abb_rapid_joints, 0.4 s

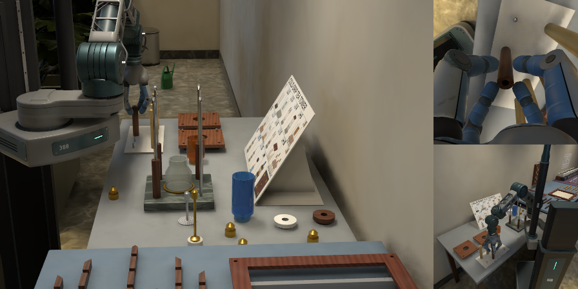R joints -47 -84 45 87 0 49 114, -119 459 830, 0 -1 -100, 96 29 0, 35, tips 0 -26 158, 27 0 158, 0 28 157, -28 0 158. Torso joints 582. Base. Camera 1495 -813 1459, -65 68 -35, 72 69 0
MoveAbsJ [-47.3,-83.6,44.7,86.9,0.0,48.8,113.9], vmax, fine, tool0;
g_MoveTo 34.9;
Set_thumb [0.0,-26.2,157.8];
Set_index [26.7,0.0,157.8];
Set_middle [0.0,27.7,157.4];
Set_ring [-27.8,0.0,157.6];
Set_torso [581.8];
Set_base [0.0,0.0,0.0];

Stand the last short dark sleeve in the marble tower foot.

MoveAbsJ [-47.6,-83.2,49.7,87.0,0.0,43.5,113.9], vmax, fine, tool0;
g_MoveTo 14.9;
Set_thumb [0.0,-15.7,157.9];
Set_index [16.5,0.0,157.9];
Set_middle [0.0,16.3,157.6];
Set_ring [-16.5,0.0,157.8];
Set_base [0.1,0.0,0.0];
